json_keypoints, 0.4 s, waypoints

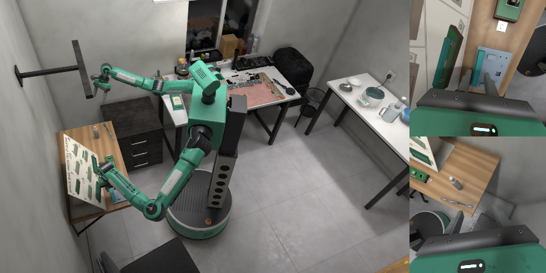R 797 -247 1013, 24 44 -87, 89 -46 1, 70. L 559 360 865, 1 -1 -100, -87 -49 0, 31. Base. Camera 95 1255 2459, -3 -66 -75, -99 -8 11
{"right": {"points": [768.7, -299.7, 1116.6, 757.4, -226.5, 1012.1, 837.2, -267.6, 1013.2]}, "left": {"points": [558.0, 360.7, 985.0, 536.8, 347.7, 864.9, 581.1, 372.4, 865.1]}, "base": [0.0, 0.0, 0.000]}

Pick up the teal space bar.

{"right": {"points": [768.8, -299.9, 1116.4, 757.6, -226.7, 1011.9, 837.3, -267.7, 1013.0]}, "left": {"points": [556.1, 365.1, 947.0, 533.4, 352.3, 827.1, 578.3, 376.0, 826.8]}}
